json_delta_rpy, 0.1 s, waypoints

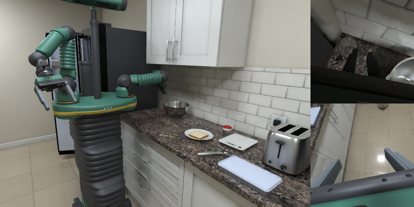R 381 -278 1231, 64 23 -73, 27 -96 -7, 110. L -185 777 1098, -11 57 -81, 99 14 -4, 25. Base. Camera 1270 -400 1429, -79 57 -23, 58 81 2

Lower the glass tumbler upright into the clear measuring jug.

{"right": {"position": {"x": -0.2, "y": -0.3, "z": 0.0}}, "left": {"position": {"x": -28.2, "y": 10.2, "z": -30.7}, "rotation": {"roll": -5.2, "pitch": -2.5, "yaw": 14.5}, "grip": 0.19}, "base": {"forward": -0.2, "left": 0.4, "turn_left": 0.0}}
